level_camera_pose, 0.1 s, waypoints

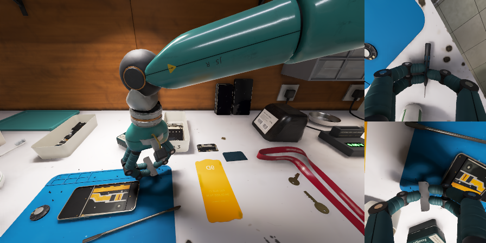R -80 270 243, -7 100 5, -84 -3 -54, 12, tips 0 -16 130, 12 13 131, -12 13 131. L -376 291 95, 1 100 2, -64 2 -77, 2, tips 0 12 130, 12 -8 131, -12 -8 131. Base. Head -1 29. Camera 1047, 0 48 88, 100 0 0
R480568311493600505416497446012t500500500i500500500m500500500 L406573274501600502436502423002t500500500i500500500m500500500 B500500500 E500500

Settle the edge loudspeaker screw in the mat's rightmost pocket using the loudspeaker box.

R480567309488599507438498422000t500504499i500498499m500497499 L406573274501600502436502423000t500496497i500504498m500505497 E500497
